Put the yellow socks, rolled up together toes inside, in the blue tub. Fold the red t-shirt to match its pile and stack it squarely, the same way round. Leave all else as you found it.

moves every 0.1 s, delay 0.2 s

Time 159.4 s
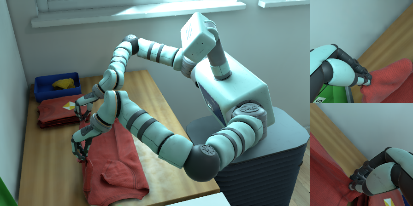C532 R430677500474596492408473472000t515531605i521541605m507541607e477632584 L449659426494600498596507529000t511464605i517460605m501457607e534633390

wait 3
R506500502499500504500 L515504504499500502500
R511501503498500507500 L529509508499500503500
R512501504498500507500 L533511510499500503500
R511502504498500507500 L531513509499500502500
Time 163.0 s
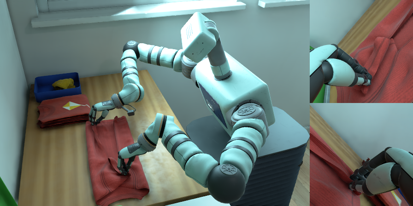C532 R441685503456589487415454474000t514531605i519542605m505540606e478639589 L480684435487599496595514529000t512463605i517459605m502457607e548640380

R505498501503500488500t500487500i499515499m500515500 L506499502501500496500t500518499i500487500m501486499
R506497501503500489500t500493500i499507499m499507499 L506498502502500496500t500510499m501493499
R506497502503500489500m499502500 L506498502502500495500t500504500
R506497502503500490500i500499500 L507498502501500496500
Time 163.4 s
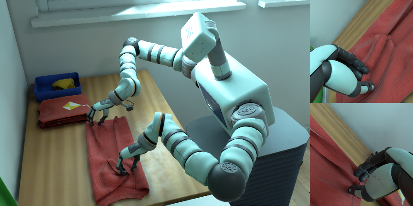C532 R443686504471595491409470472020t513523604i518556606m504556605e478636588 L482684435493600497595508529020t512476605i518444606m503444605e548639380

R506498502503500492500 L507499503501500496500
R508498503502500493500 L509499503501500496500
R511498503502500494500 L510498503501500497500
R512498503502500495500e500495499 L512498503501500497500m500501500
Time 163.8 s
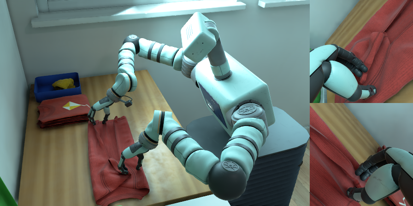C532 R446685505485599496405485471025t513521604i518558605m503558605e478633588 L485684436499600500596501529027t512481604i518442605m504441605e548638380

R512498504501500496500e501494500 L512498503501500497500
R510498503501500496500 L509498503501500497500
R507496502501500496500 L506497503500500497500
R504491501501500497500 L504492502500500497500
